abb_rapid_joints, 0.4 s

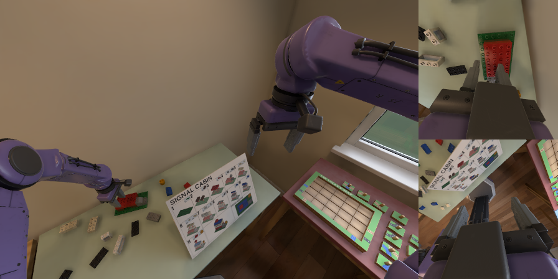R joints 152 50 65 110 -1 -127 101, 377 -196 519, 0 0 -100, 0 -100 0, 94. L joints 121 18 -8 89 4 -35 78, 507 394 93, 0 0 -100, 100 -9 0, 36. Torso joints 825. Base. Camera 134 -10 770, 75 -8 -65, -11 -99 0
T_ROB_R: MoveAbsJ [152.4,50.0,65.4,109.7,-0.7,-127.4,101.0], vmax, fine, tool0;
T_ROB_R: g_MoveTo 94.0;
T_ROB_L: MoveAbsJ [120.9,18.2,-7.9,89.2,4.3,-34.6,77.7], vmax, fine, tool0;
T_ROB_L: g_MoveTo 36.5;
Set_torso [825.0];
Set_base [0.0,0.0,0.0];

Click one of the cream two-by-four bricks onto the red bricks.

T_ROB_R: MoveAbsJ [152.3,49.8,65.4,109.6,-0.7,-127.3,101.0], vmax, fine, tool0;
T_ROB_L: MoveAbsJ [124.6,41.8,-9.6,83.7,-13.7,-40.3,36.6], vmax, fine, tool0;
